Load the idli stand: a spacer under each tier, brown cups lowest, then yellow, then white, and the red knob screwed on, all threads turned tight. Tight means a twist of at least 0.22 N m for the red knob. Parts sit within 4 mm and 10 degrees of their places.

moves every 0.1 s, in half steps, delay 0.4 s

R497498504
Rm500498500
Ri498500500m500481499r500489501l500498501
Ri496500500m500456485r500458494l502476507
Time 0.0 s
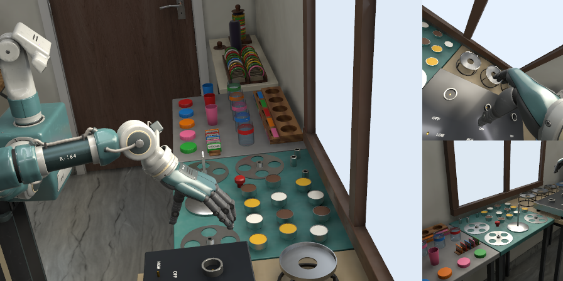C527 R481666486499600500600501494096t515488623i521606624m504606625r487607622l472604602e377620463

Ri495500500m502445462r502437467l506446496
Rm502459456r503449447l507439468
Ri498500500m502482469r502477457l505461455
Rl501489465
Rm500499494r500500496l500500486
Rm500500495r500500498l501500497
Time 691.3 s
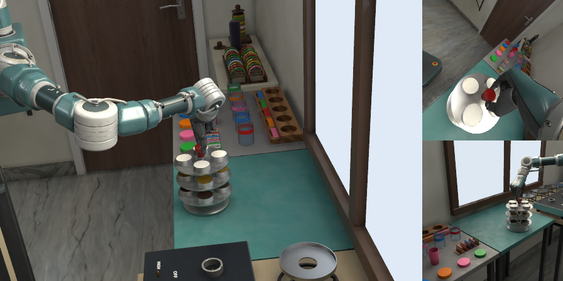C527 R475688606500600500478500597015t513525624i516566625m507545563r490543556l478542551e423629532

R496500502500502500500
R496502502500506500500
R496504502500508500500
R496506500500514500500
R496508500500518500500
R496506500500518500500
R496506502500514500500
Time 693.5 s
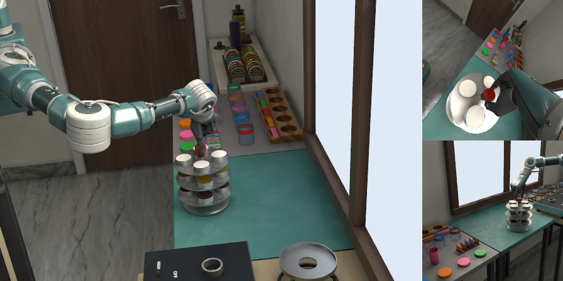C527 R476688606501600500499500600016t515524624i516566625m507545563r490543556l478542551e419629528

R494500501501492502500
R494500501501482502500
R494500501501476502500
R494500501500476500500
R492500502500482500500
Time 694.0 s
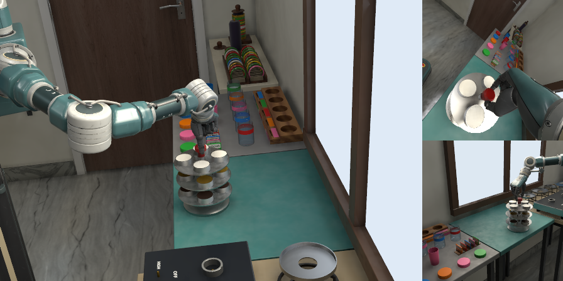C527 R476688606501600499496501600016t516525624i516566625m507545563r490543556l478542551e420629528

R491500500500486500500t505524492i503480493
Rt501508498i501493498
Rt499499500i501500500
Rt499498500i500501500
R494500501499498503500t500498500i501501500
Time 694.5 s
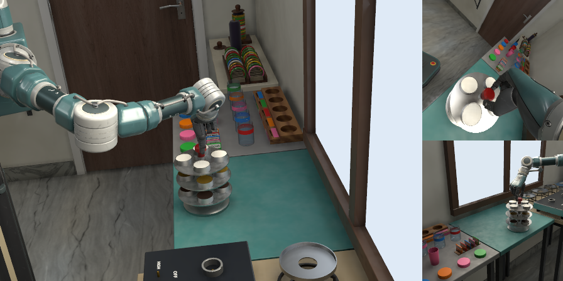C527 R476688606501600500478500598015t520525624i515566625m507545563r490543556l478542551e422630531

Rt500498500i500501500
R499498503500498500500t500495500i500504500m500500502r500499501l500499501
Rt498492500i500510500m500499506r500500503
Rt498494500m500498507r500499504l500499504
R496498502i500505500m500499507r500497504l501497505
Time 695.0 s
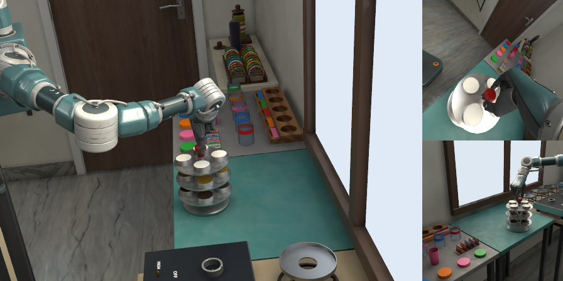C527 R475688605500600500475500597020t518522624i515569625m507545563r490543556l478542551e423630532

Rt499499500m500500505r500497504l501499506
Rt499500500m500501504r500498504
Rt499503500i500499500r500500505l501500503
Rt500510499i501492499m499500500r500501502
R494498501t499502500i500498500m500500501r500501502l500500501
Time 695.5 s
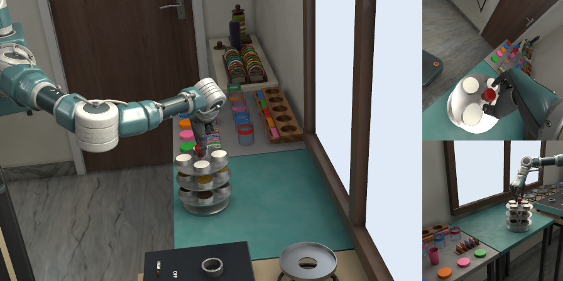C527 R475688606500600500475500597031t516515624i515579625m507543571r490540561l478539555e423630532

Rt500504500i500495500
Rt500511498i501489498m500500498r500501498l500501498
Rt500503500i500496500m499500500r500500501l501500500
Rt500497501i500497501m500500501r500500501l500500501
Rt500505500i500496500m500500501r500500501l500500501
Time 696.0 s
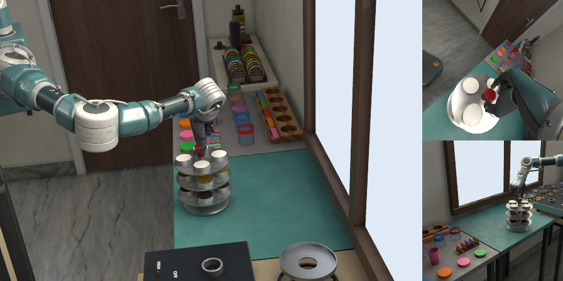C527 R475688606500600500475500597024t515520624i515575625m506544574r490540566l479539559e423630532

Rt501519496i502482495m500500497r500500497l500500498
Rt503531490i504472489
R498498501500498500500t503531489i504472489m500500497r500500497l501500497
Rt503531489m500500497r500500497l501501498
Ri505472489m500500497r500500497l501501498
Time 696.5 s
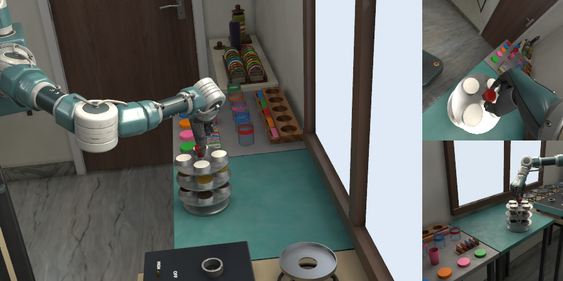C527 R475688606500600500475500597018t515523624i516568625m506544574r490540566l478539559e423630532

Rm500500497r500500497l500500498
Rm500500497r500500497l500500498
hold
R497502504500504500500m500500497r500501497l500501498
R497504504500510500500
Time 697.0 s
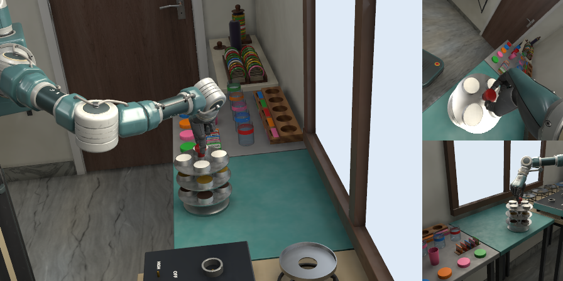C527 R475688605500600500474500597015t515525624i515567625m506544568r490540561l479540555e423630532

R496508502500514500500
R496510502500518500500m500501498r499501499l500501498
R496508502500524500500
R498508501500530500500
R498508501500532500500t507530489r500502499
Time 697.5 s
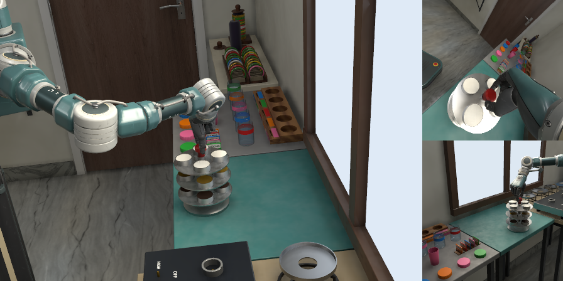C527 R475688605500600500478500597015t514525624i516566625m506544564r490541557l478541552e423630532

R498508501500532500500
R498508501500532500500t510531489
R499508498500530500500
R499508498499524498500t514531490i503474490
R499508498498518501500
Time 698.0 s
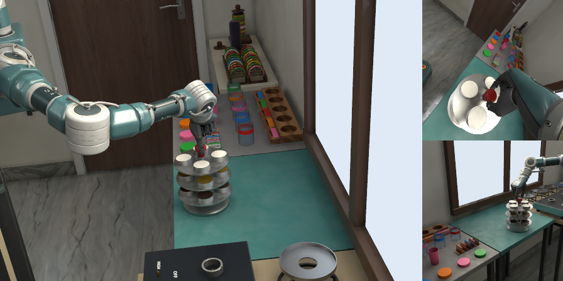C527 R475688606500600500499500600016t509525623i517566625m506545563r490543556l478542551e419630528

R497508499498514501500t515532489
R496508500498512501500
R496508500500512500500t517531489
R496508500500512500500
R496508500498512501500t518532489i499473489
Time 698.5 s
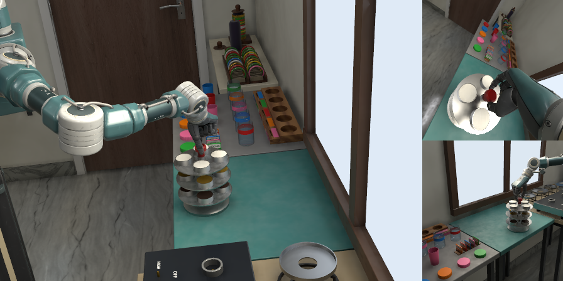C527 R475688606500600500518500598015t508525623i520565625m506545563r490543556l478542550e416628525

R496498502500500500500
Rt519532488i498473488
Rt518531488i495471486
Ri497471487
R498500501i504475491
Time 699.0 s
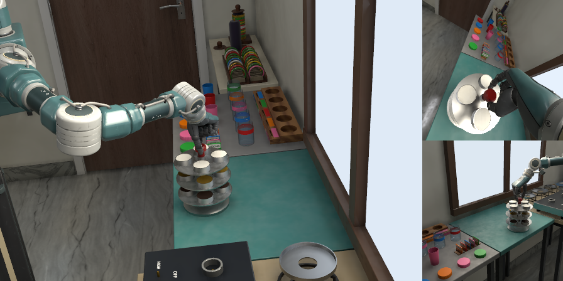C527 R475688605501600500526499596014t510525623i525564625m506545563r490543556l478542550e415628524

hold
R496500502500498500500
R496500502500492500500
R496500502500486500500
R496500502500482500500
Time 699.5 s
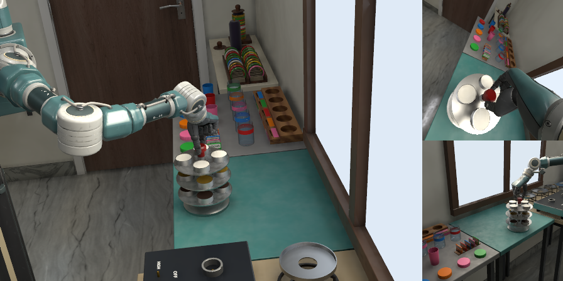C527 R475688606500600501523499597016t515524624i515566625m506545563r490543556l478542550e416628524

R495500503500478500500
R495500503500476500500t510531488
R495500503500478500500
R494500501500480500500
R494498501500484500500t505531489
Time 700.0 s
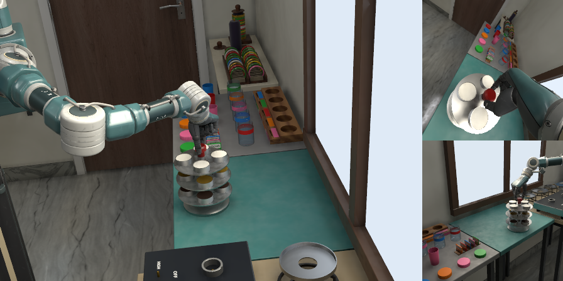C527 R475688605500600501511499599016t518524624i515566625m506545563r490543556l478542550e417629525

R494498501500488500500
R494498501500492500500t503529490i505474490
hold
Rt501529490i505473490
hold
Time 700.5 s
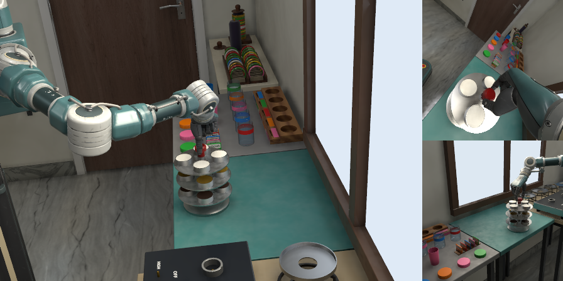C527 R476688605500600501493499600015t522526624i515567625m506545563r490543556l478542550e419630528

hold
R496498502500500500500t499529490i504472489
hold
Rt498529490i501471488
Rt499530489i493471487
hold
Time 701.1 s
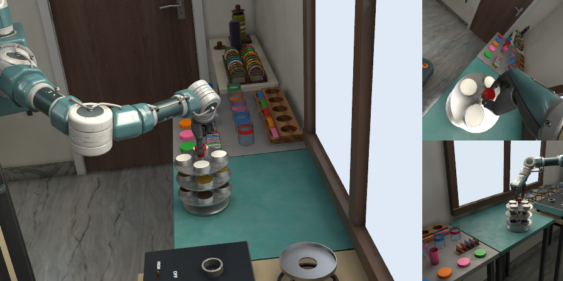C527 R476688605501600501491499600015t523526624i516567625m506545563r490543556l478542550e420630529

Rt507529489i504473489
hold
Rt503528489i501472488
R494498501i493471486
hold
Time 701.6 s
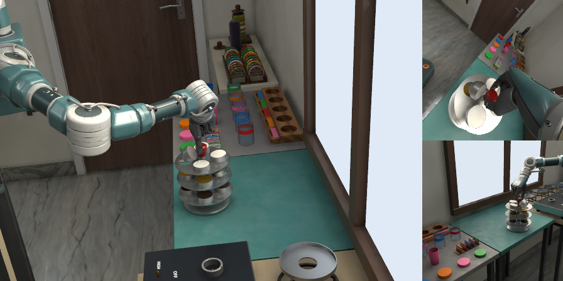C527 R474688606500600501490499600014t517526624i515566625m506545563r490543556l478542550e420631529

Rt506526490i500473488
Rt498519493i504478491
R503498494500500500500t496512496
Rt496510496i502483493
Rt497511494i504481491
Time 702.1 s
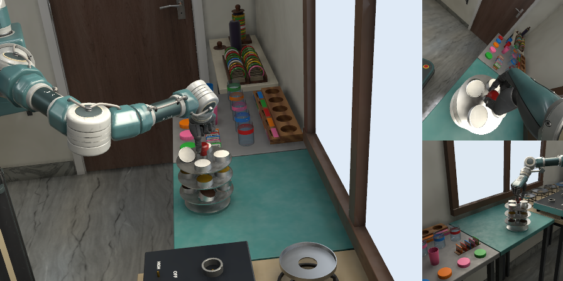C527 R474688606500600502490498600000t521538621i516558623m506545563r490543556l478542550e420631529

Rt497512494
R505498497498502496500t497508496i503485493m500500501r500500501l500500501
R504498498497504499500t495494501i500499499m500500502r500498504l501499503
R504498498496504500500t494480504i498514503m500499506r500497508l500499505
R504498498497504499500t495481504i497516504m500499510r500498505l501498505
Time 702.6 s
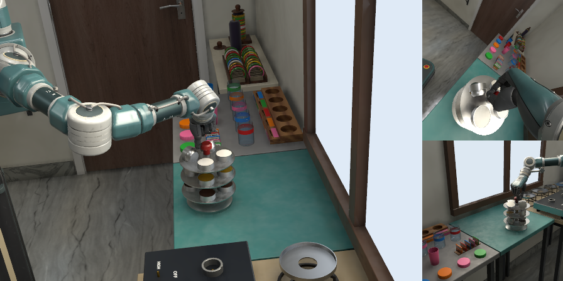C527 R474688606499600502490498599000t522546619i517554622m506545562r490543556l478542550e420631529

Rt497483504i497517504l500499503
Rt499493502i497515503r500500502
R504500503499504498500t499494501i496517501m500500502l500500502
R505500504t499498500r500500502
Rt499497500i497509499r500500502
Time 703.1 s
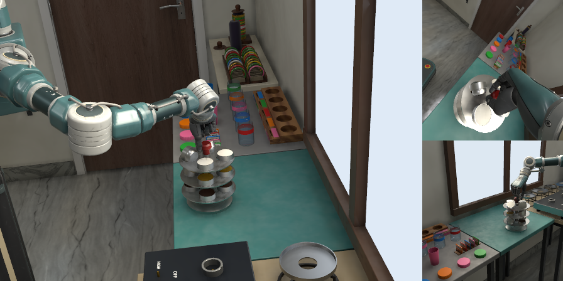C527 R474688605499600500491500600005t517531622i517560624m506543569r490540562l478540555e420631529

Rt500493500i500505499r500500502l500500501
Rt500492500i501503500
Ri501500500
Ri501499500l501499501
Ri501498500
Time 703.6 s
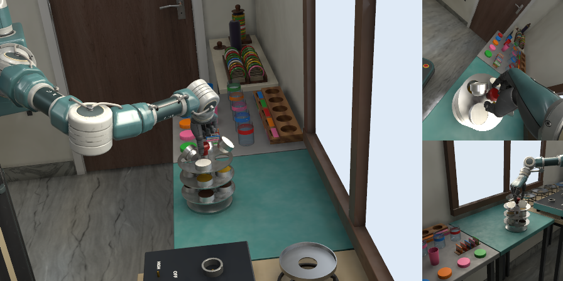C527 R475688606499600499493501600024t515522624i513580626m506543574r490540565l478540558e420630529

hold
hold
Rt500500501i500499500
hold
hold
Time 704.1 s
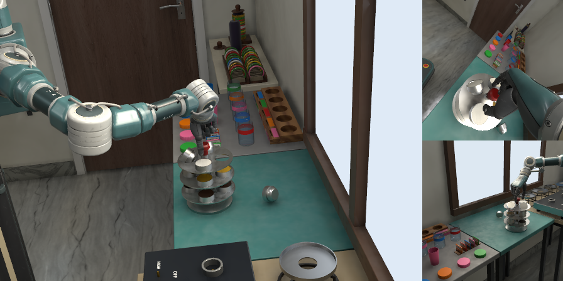C527 R475688605500600499493501600033t515514624i514582626m506543574r490540566l479539559e420630529

Ri500499499
hold
hold
hold
hold
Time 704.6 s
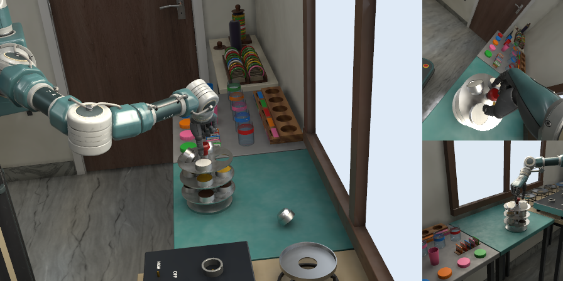C527 R475688605500600499493501600032t515514625i515580626m506543574r490540566l479539559e420630529

hold
hold
R498484501t500499500i500501501
R498468501502500499500
R498444501i500501500
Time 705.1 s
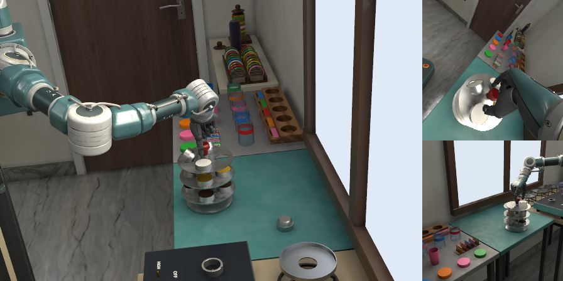C527 R475688605500600499493501600032t515514625i515579625m506543574r490540566l479539559e420630529

R496432497500500496500
R506428486501500488500
R518440470501500484500
R535466450502500478500
R547490435503500476500
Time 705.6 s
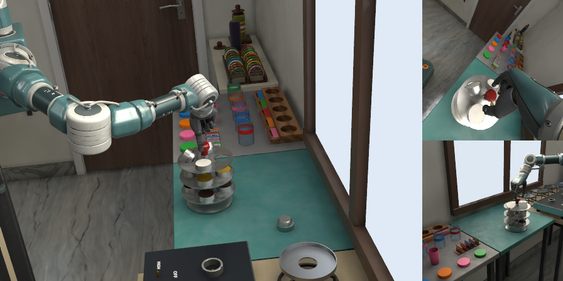C527 R475682605500600500493500600033t515514625i515580626m506543574r490540566l479539559e419629528

R551508426501500472500
R552514423501500468500
R551518426502500465500
R552524427502500465500
R551534430502500465500e481496485
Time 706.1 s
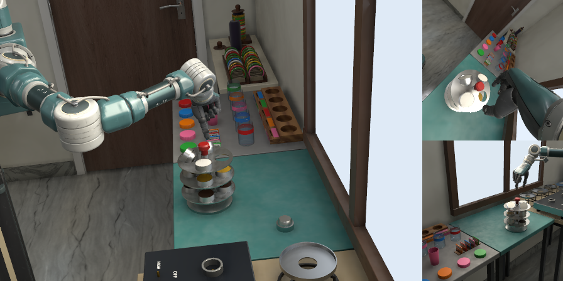C527 R482671596515599502493500600033t515514625i515581625m506543574r490540566l479539559e415625523

R548546436502500465500
R543560448502500465500
R538574460502498465500
R531586473503498467500
R523594483501500468500
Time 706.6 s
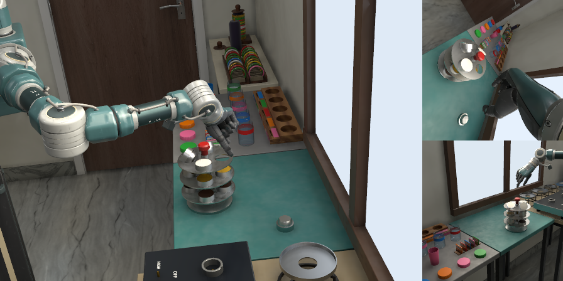C527 R497676577542591503493500600033t515514625i515581625m506543574r490540566l479539559e408625518

R512598493500500470500
R506598499500500475500
R498596505501498481500e494582523
R494590510501498488500e487588527
R489572510e488574524
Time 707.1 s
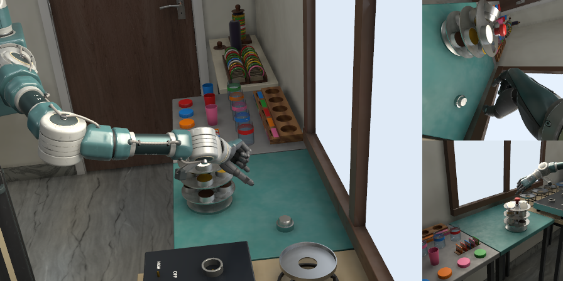C527 R507695568565576506492499600033t515514625i515581625m506543574r490540566l479539559e407631518

R491548509e491552521
R494522505
R496510505
hold
hold
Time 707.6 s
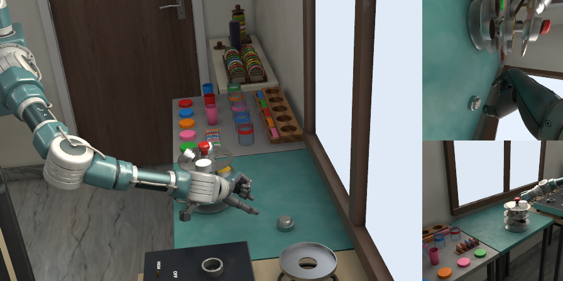C527 R508717568575566507491500600033t515514625i515581625m506543574r490540566l479539559e405649523

hold
hold
hold
hold
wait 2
R496496502
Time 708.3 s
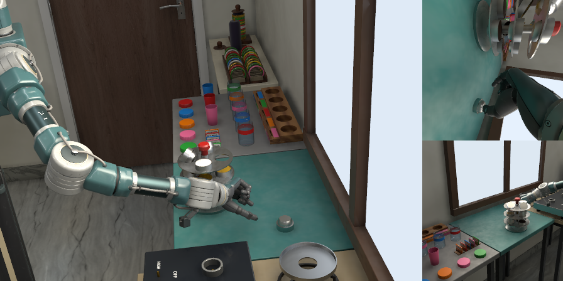C527 R508721569575566507491500600033t515514625i515581625m506543574r490540566l479539559e405652525

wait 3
R486494498t500497500i500502500e484508495
R470492495e469506485
R448486491501502497500e452496469
R434482490502504495500e441488461
R424480488501508493500e432482457
R420480490500508491500
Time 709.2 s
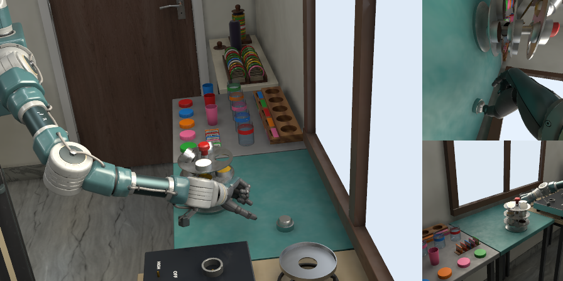C527 R506720569575566507491500600035t515512625i515582625m506543574r490540566l479539559e404652524

R419480493501508488500
R417482501501508488500
R415484506501510488500e412504478
R410482513500512487500e402514486
R399484523499514485500e393520493
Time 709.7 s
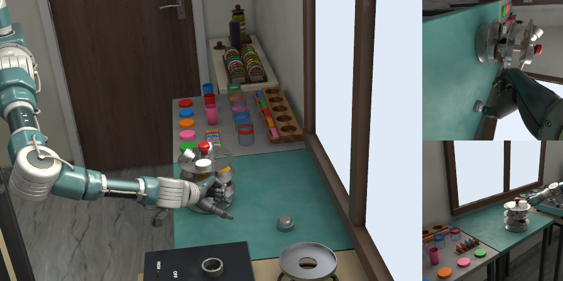C527 R490715566579562503496500600037t515511625i515583625m506543574r490540566l479539559e389648514

R389482538499516480500
R385482551498518479500
R393484563498518479500
R411486580497516481500
R438490598498514483500
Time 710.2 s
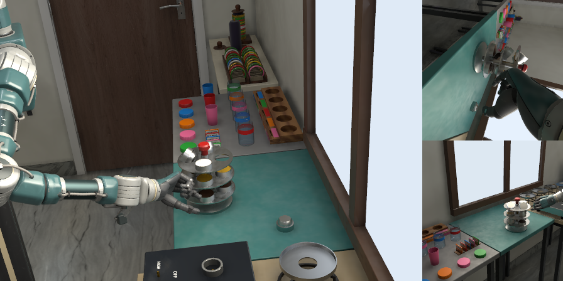C527 R468711569585552496505500600037t515511625i515583625m506543574r490540566l479539559e367647509

R472492614496512484500e551562528
R500498620497512486500e573586545
R517500615497508490500e587582554
R523502601498504496500e584566553
R526500570499500498500e574536538
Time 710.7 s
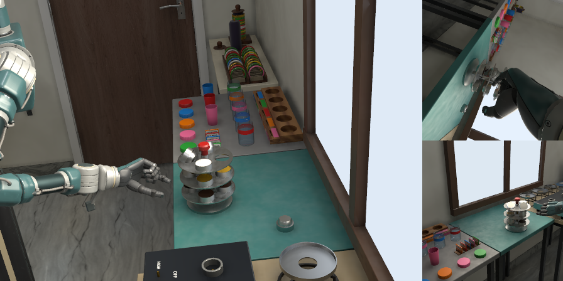C527 R446706587591537482520500598037t515511625i515583625m506543574r490540566l479539559e353653511

R522498543e556514520
R515498519e537498506
Re522492500
R499500503
hold
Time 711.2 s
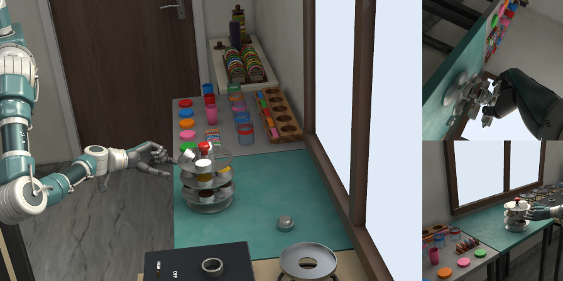C527 R451706610592530476525500597037t515511625i515583625m506543574r490540566l479539559e372671523

hold
hold
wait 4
R498500501
hold
hold
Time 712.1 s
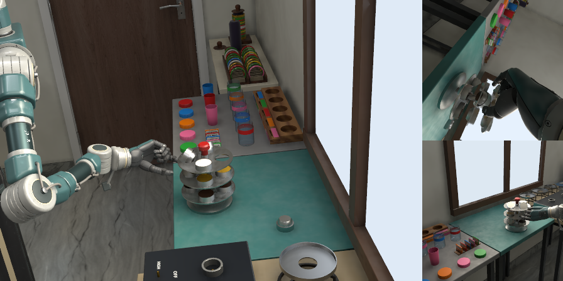C527 R453706612592530477525500597037t515511625i515583625m506543574r490540566l479539559e377671525

hold
R501500502
R504500500e516490496
R509500500498500501500e523486497
R511498499t500501500e525486496
R511500499e519488497
R508500498500502500500i500499500e519488497
R510498497e516490496
R510498497e510492497
R510500497t500502500i500497500
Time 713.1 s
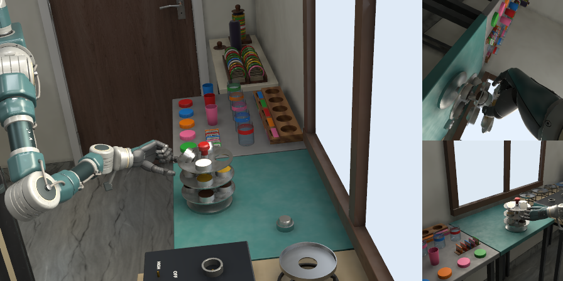C527 R454706611592531476525500597037t515511625i515583625m506543574r490540566l479539559e380669524

R508498498t501506500i501494500m500500497r500500497l500501498
R508500498t500501500i500498500m499500500r500500499l500501500
R509500500i500501500m500500501r500500501l500500501
R509500500
R508498498t500500499i500501500r500500501
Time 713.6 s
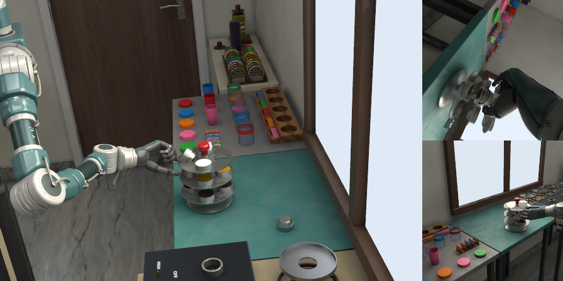C527 R457706611592531475526500597035t515512625i515581625m506543574r490540566l479539559e384667524

R508498498
R508498498
R506500499
Rt500500501
hold
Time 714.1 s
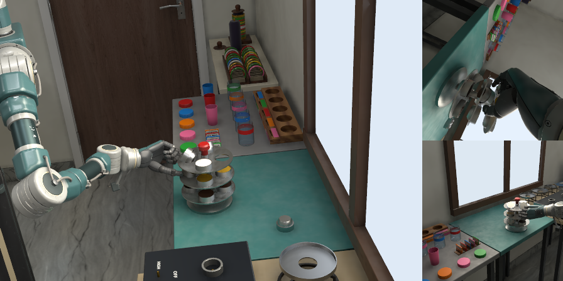C527 R460706610592531475526500597033t515513624i515580625m506543574r490540566l479539560e385667524

hold
Rt500505500i500495500
hold
Rt500505500i500495500
Rt500504500i500495500
R498498501t500504500i500499500
